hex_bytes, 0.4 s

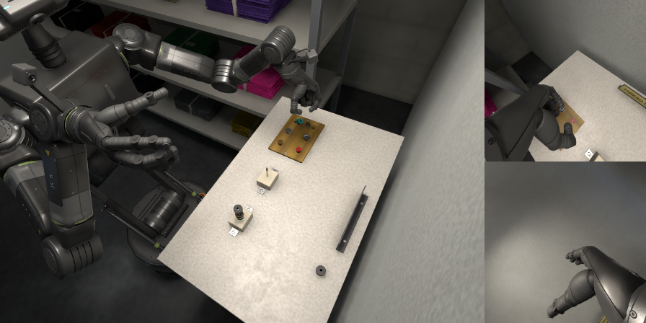R -150 287 294, 97 -11 23, 22 -4 -97, 96, tips 15 -12 123, 21 106 124, 4 106 125, -13 107 122, -28 104 102. L 121 626 609, -8 85 -53, -77 -39 -50, 21, tips 17 -22 107, 17 -72 107, 7 -43 74, -10 -40 66, -21 -39 60. Base. Camera 1652, -9 81 58, 99 11 0

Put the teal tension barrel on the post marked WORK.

8008008008008008000008008008008008008008008008008008008008008008006F366C8E89C74F96BBC7E800800800800800800800800800800800800800800800800800800
